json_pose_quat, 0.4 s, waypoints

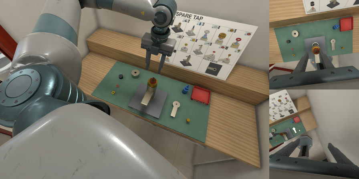R 463 -183 776, 4 -13 -99, -22 -97 12, 128. L 478 283 270, 0 1 -100, 34 -94 0, 51. Base. Head 44 56. Camera 106 50 718, 40 39 -83, 70 -72 0
{"right": {"position": [0.463, -0.183, 0.776], "rotation": [0.065, 0.991, -0.111, 0.027], "gripper": 0.128}, "left": {"position": [0.478, 0.283, 0.270], "rotation": [0.003, -0.985, -0.170, -0.003], "gripper": 0.051}, "base": [0.000, 0.000, 0.000], "head": [0.771, 0.972]}

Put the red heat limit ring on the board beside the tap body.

{"right": {"position": [0.463, -0.182, 0.776]}, "left": {"position": [0.472, 0.269, 0.201], "rotation": [0.000, -0.986, -0.170, 0.000]}, "head": [0.769, 0.971]}
